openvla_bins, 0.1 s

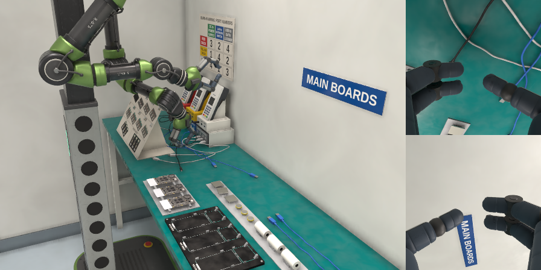R 67 -245 1381, 91 -32 26, -18 -88 -44, 21, tips 0 -20 129, 12 18 131, -12 19 131. L -88 47 1642, 1 93 37, 74 -26 62, 21, tips 0 19 129, 12 -19 131, -12 -19 131. Base. Camera 1557, 0 -93 -38

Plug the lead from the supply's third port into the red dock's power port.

128 128 128 128 128 128 42 128 128 128 128 128 128 128 128 128 126 135 122 129 146 135 42 128 128 128 128 128 128 128 128 128 128 128 128
